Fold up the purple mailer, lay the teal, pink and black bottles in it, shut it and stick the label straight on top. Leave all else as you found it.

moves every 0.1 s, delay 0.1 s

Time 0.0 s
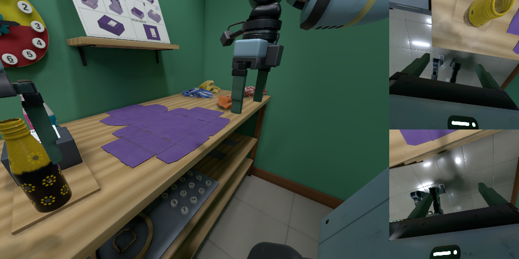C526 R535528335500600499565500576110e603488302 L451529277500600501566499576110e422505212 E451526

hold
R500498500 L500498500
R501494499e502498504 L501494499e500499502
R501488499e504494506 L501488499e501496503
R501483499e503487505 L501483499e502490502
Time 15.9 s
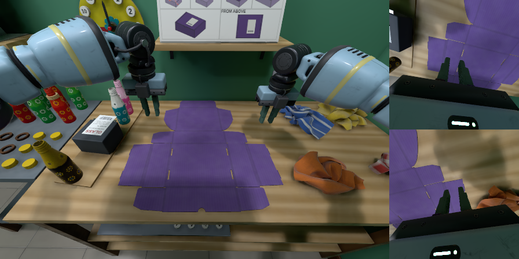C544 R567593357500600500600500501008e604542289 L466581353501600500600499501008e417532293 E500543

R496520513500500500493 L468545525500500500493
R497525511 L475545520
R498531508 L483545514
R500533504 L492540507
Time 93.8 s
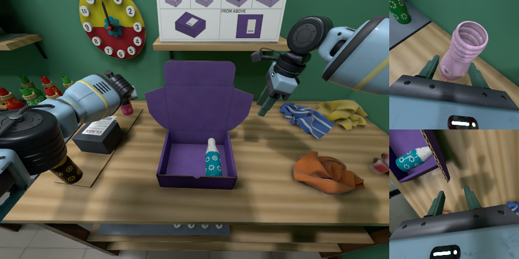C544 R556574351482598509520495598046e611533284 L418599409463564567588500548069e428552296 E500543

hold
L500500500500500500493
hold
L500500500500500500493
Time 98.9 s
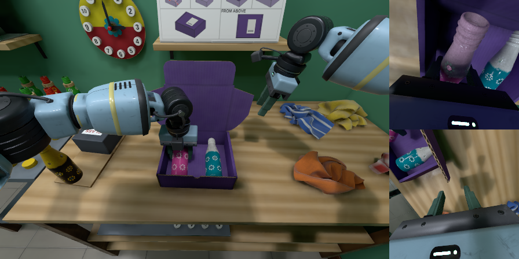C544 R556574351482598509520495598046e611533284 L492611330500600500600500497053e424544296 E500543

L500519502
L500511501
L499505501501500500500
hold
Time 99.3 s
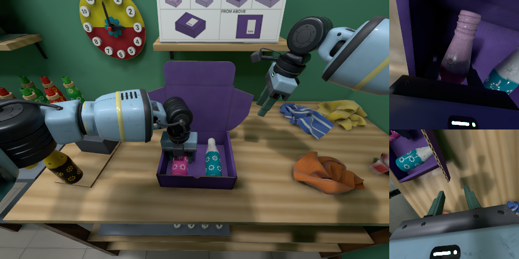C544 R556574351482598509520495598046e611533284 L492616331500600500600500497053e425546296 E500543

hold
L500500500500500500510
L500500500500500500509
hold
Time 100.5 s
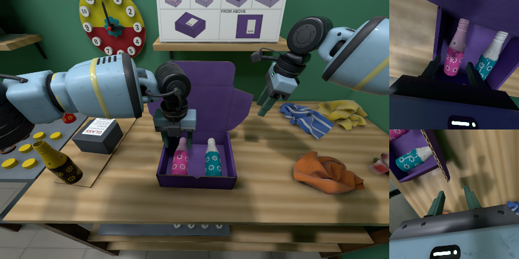C544 R556574351482598509520495598046e611533284 L488589328497600506600503503062e419532294 E500543

L452482474517479509500e464473482
L448488471519476511500e465475480
L447489471520476511500e472480481
L446490472520476511503e473483481
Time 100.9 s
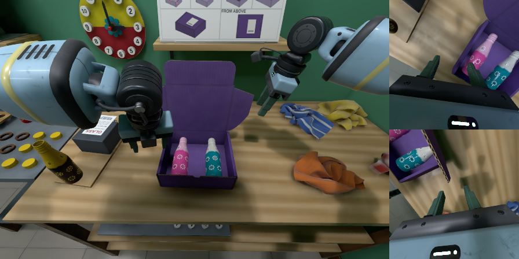C544 R556574351482598509520495598046e611533284 L467582317477593528592511537066e404521286 E500543

L444492474519477510500
L441497479517478510500
L440501487516479510500e477494482
L439507495515480509500e478494481
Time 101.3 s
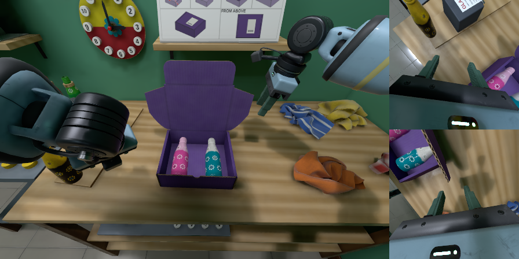C544 R556573351482598509520495598046e611533284 L439581308451577541571507570069e393518277 E500543

L439510500514482508500e474502480
L444512501512485507500e474512482
L453510501509488506500e479513485
L469507500506492504500
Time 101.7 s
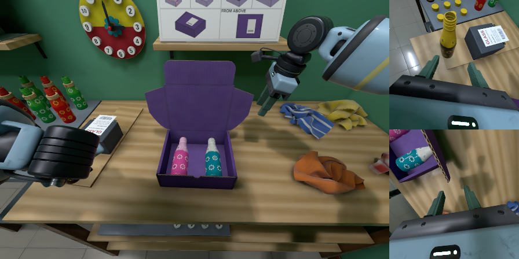C544 R556574351482598509520495598046e611533284 L419585308438567541556501583069e383521269 E500543

L486504500
hold
L500500500
hold
L494505503
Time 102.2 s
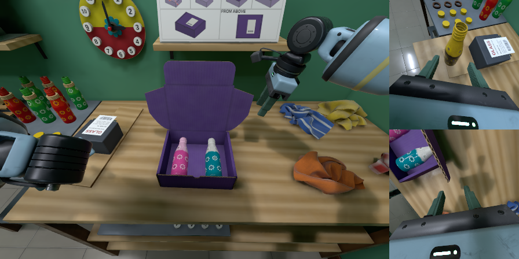C544 R556574351482598509520495598046e611533284 L415586308435565541553499585069e381522268 E500543

L484514509500499501500
L476522513
L473525515
L475523514
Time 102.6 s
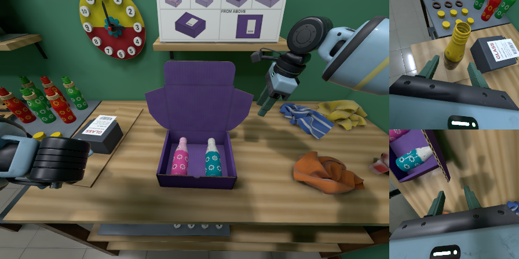C544 R556574351482598509520495598046e611533284 L406594313434564540552500585069e377527265 E500543

L480519512
L488512508
L495505503
hold
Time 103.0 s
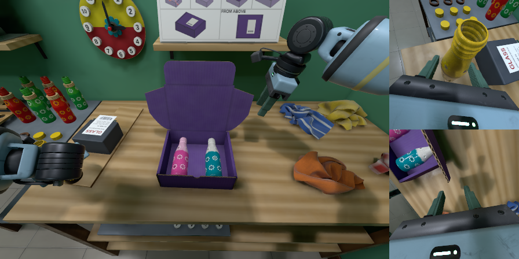C544 R556574351482598509520495598046e611533284 L400600317434564540552500585069e375530263 E500543

hold
L501500500500500500493
hold
L500500500500500500493
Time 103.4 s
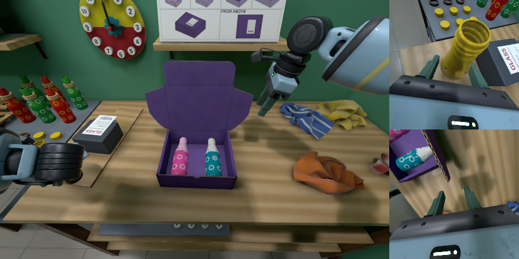C544 R556574351482598509520495598046e611533284 L400600316435564540552500585062e375530263 E500543

hold
L500500500500500500493
hold
hold
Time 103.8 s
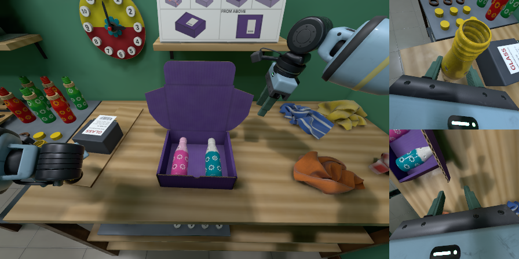C544 R556574351482598509520495598046e611533284 L400600316434564540552500585054e375530263 E500543

hold
L500500500500500499493
L500500500500500499504
L500500500500500500500
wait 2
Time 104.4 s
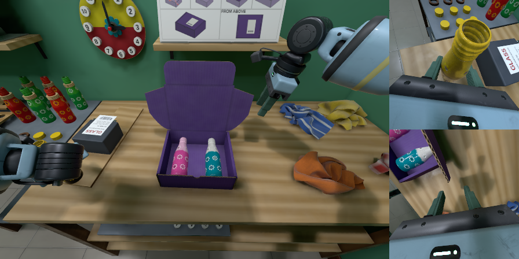C544 R556574351482598509520495598046e611533284 L400600316435564540552500585054e375530263 E500543

hold
hold
L502491500
L505481499
L514470496
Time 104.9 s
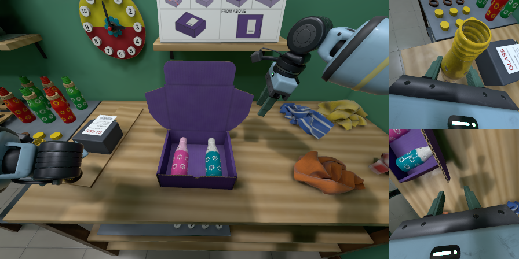C544 R556574351482598509520495598046e611533284 L401596316435564540552500585054e375529262 E500543

L524462493499501500500
L536461492496504498500
L545465493492509496500
L553475494487516493500
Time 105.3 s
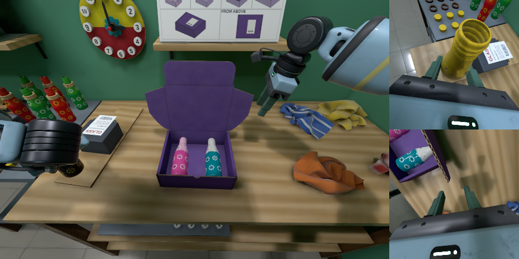C544 R556574351482598509520495598046e611533284 L418579313442570541560504580054e379521265 E500543

L559485495483521490500
L563493497481524489500e522486515
L565497499480524489500e526489519
L566500504481522490500e530495524
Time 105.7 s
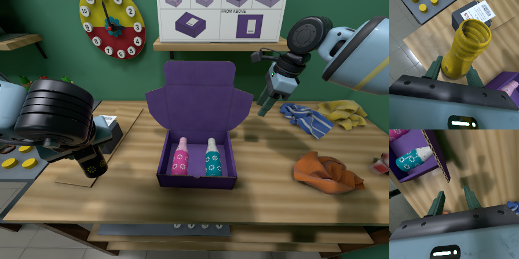C544 R556574351482598509520495598046e611533284 L445576312466588534584512552054e388514272 E500543

L566502509483520490500e535500527
L566504513486518491500e539503528
L565505516487517492500e543506528
L564506518488516493500e545508526
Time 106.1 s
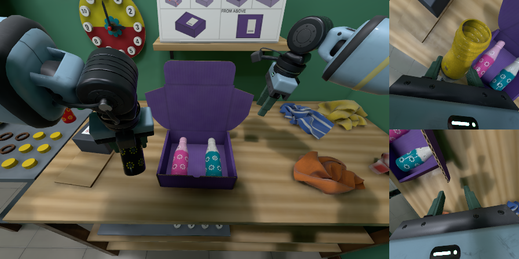C544 R556574351482598509520495598046e611533284 L472577317484597520596510526054e405515284 E500543

L563506518488515493500e547512524
L563506518488514493500e549514521
L561505518489514493500
L553504515491512494500
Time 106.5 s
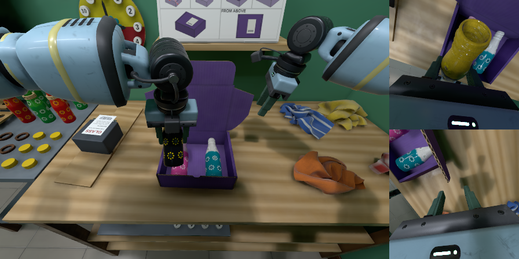C544 R556574351482598509520495598046e611533284 L498579324496600505600503504054e426520293 E500543

L541504512493510495500
L523503507496506497500
L508502503
L501500501500500499500
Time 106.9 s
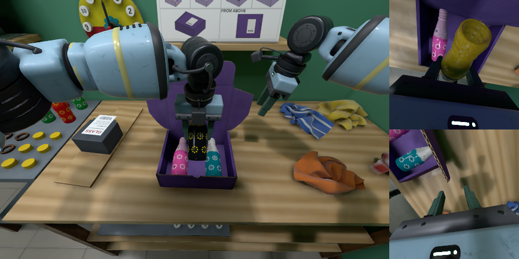C544 R556574351482598509520495598046e611533284 L507580326500600500600500497054e436524295 E500543

hold
L500502500
L501516502
L501530505
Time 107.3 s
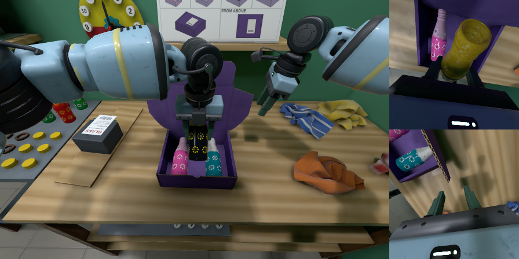C544 R556573351482598509520495598046e611533284 L507585327500600500600500497054e436526296 E500543

L501538505
L501537503
L501533501500501500500e502515502
L500529501e504512502
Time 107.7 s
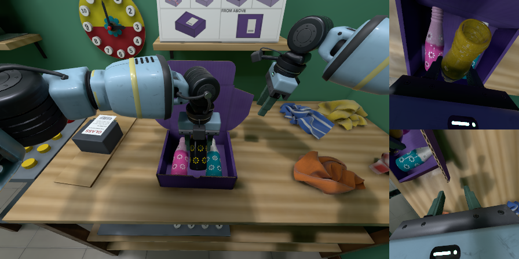C544 R556574351482598509520495598046e611533284 L507598329500600500600500497054e437534297 E500543

L500525502
L500522502
L500520502
L499523502
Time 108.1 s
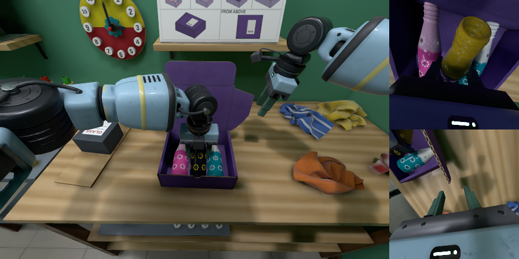C543 R556574351482598509520495598046e611533285 L508607330502600500600498496054e438539298 E500543

L499530503
L500535503
L501530503
L501507502
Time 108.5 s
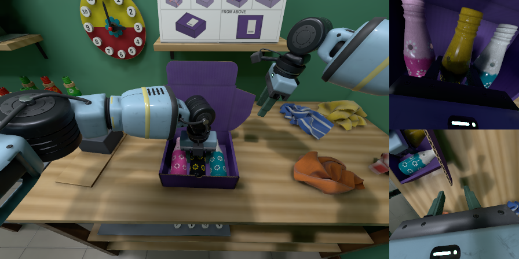C544 R556574351482598509520495598046e611533284 L507616330500600499600500496054e439544297 E500543

hold
hold
L500500501500500500510
L500500501500500500509
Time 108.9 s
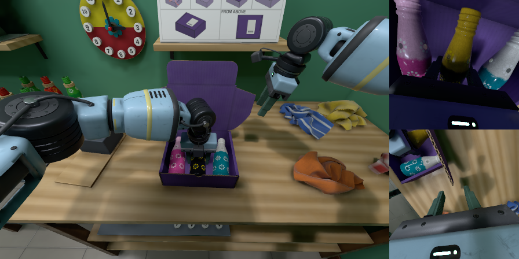C544 R556574351482598509520495598046e611533284 L507616330500600500600500497059e439544298 E500543

hold
hold
L500497500
L500483500
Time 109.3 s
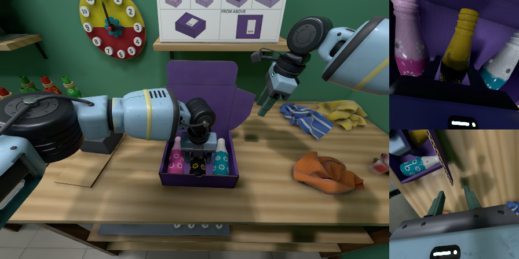C544 R556574351482598509520495598046e611533284 L507616330500600500600500496063e439544298 E500543

L500466500
L500452500
L498447500500500500492
L489450500501502500500
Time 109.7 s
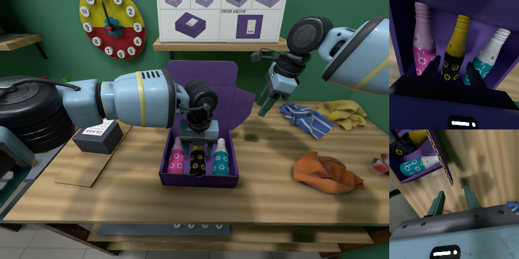C544 R556574351482598509520495598046e611533284 L507598330500600501600500496063e438535297 E500543

L477457501502504499478e476473494
L462469502503506499500
L450480502503508499463
L445486502504509498500
